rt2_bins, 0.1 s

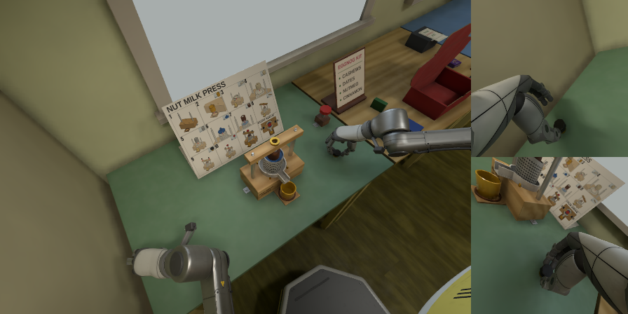R 546 -244 23, 0 -1 -100, 84 54 0, 23, tips 15 29 134, 26 68 135, 7 67 135, -11 44 69. L 494 509 68, 23 15 -96, -43 -87 -24, 59, tips 12 -13 134, 26 -88 136, 7 -89 136, -11 -43 71. Base. Camera 238 307 789, 53 -20 -83, -46 -89 -7

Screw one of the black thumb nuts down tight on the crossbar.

0 128 128 132 128 128 128 237 128 128 128 128 128 128 128 128 128 128 128 127 128 128 128 128 128 128 110 128 128 128 128 128 128 128 128 128 128 128 128 128 128 128
